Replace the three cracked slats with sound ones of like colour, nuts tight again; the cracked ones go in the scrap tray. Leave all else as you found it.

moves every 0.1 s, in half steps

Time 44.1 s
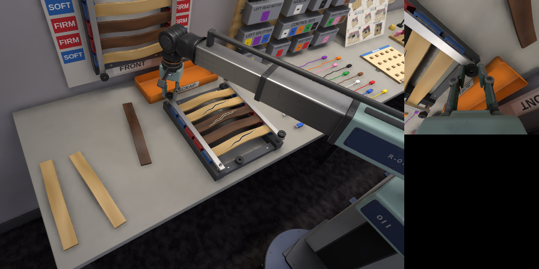C550 R498667434500600500401500513028e518608419

R500500498500358498500
R500500498500366498500
R500500498500406498500
R500500498500452500500
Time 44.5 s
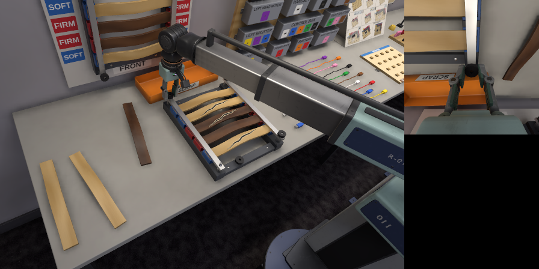C550 R498667434500600500421500439028e518608419

hold
hold
hold
R500500498500512500511
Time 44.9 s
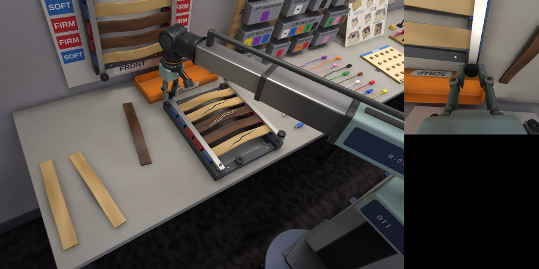C550 R498667434500600500425500434028e518608419

R500500498500532500500
R500500498500572500500
R500500498500610500500
R500500500500636500500
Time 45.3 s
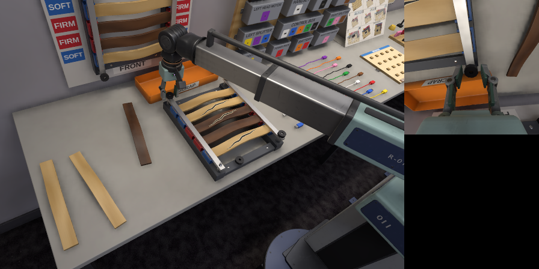C550 R497667434500600500406500465039e518608419

R500500502500644500500
R500500500500646500500
R500500500500646500500
R500500500500648500500
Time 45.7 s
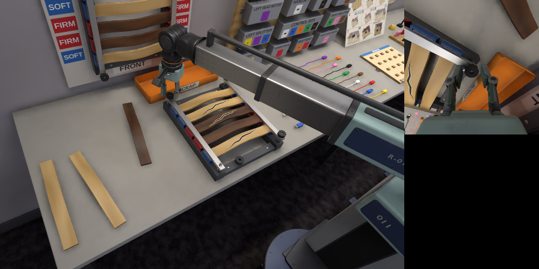C550 R497667434500600500414500550039e518608419

R500500500500648500500
R500500500500646500500
R500500500498646500500
R500500500498646500500
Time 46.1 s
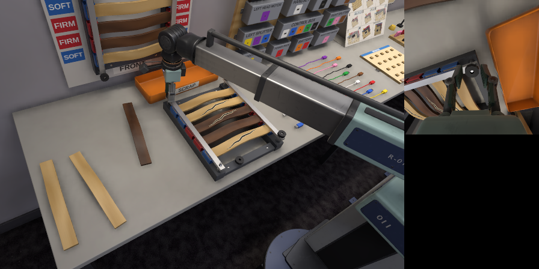C550 R497667434500600500485500599039e518608419

R500500500500646500500
R500500500500646500500
R500500500500648500500
R500500500500648500500
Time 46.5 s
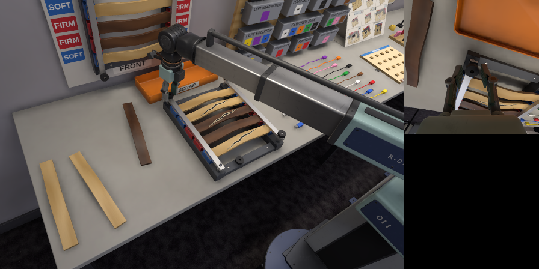C550 R497667434500600500568500573039e518608419

R500500500500646500500
R500500500500646500500
R500500500500646500500
R500500500500646500500
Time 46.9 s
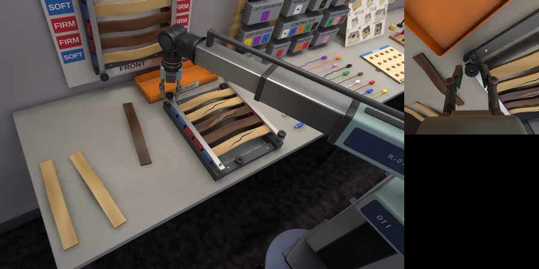C550 R497667434500600500600500503039e517608419

R500500500500646500500
R500500500500648500500
R500500500500648500500
R500500500500646500500
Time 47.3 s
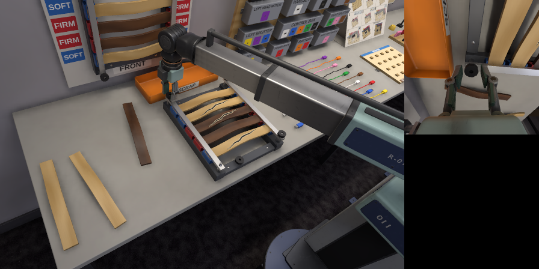C550 R498667434500600500555500417039e517608419

R500500500500638500500
R500500500500596500500
R500500500500550500500
hold
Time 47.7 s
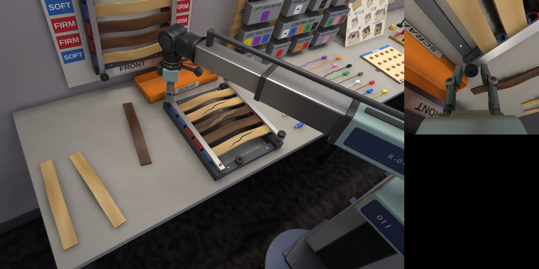C550 R498667434500600500495500400039e517608419

hold
hold
R500500500500488500461
R500500500500470500500
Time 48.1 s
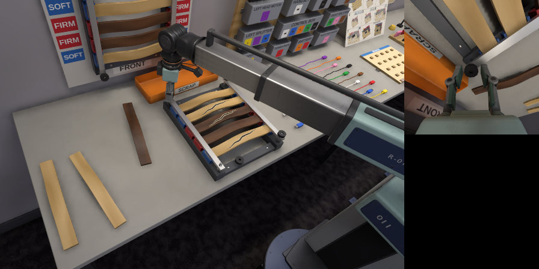C550 R498667434500600500495500400039e517608419

R500500500500428500500
R500500500500390500500
R500500500500364500500
R500500500500356500500
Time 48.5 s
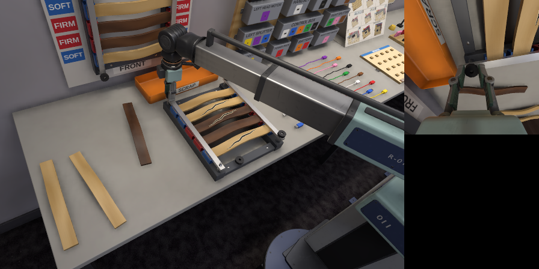C550 R498667434500600500549500413029e517608419

R500500500500354500500
R500500498500354500500
R500500498500354500500
R500500498500354500500
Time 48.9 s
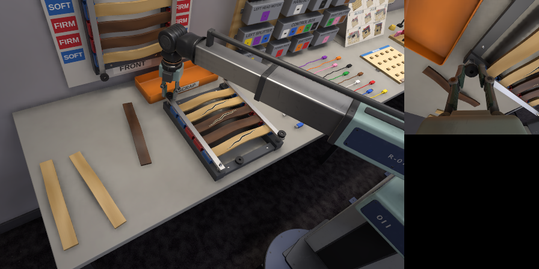C550 R498667434500600500599500484029e517608419

R500500500500352500500
R500500500500352500500
R500500500500352500500
R500500498500354500500
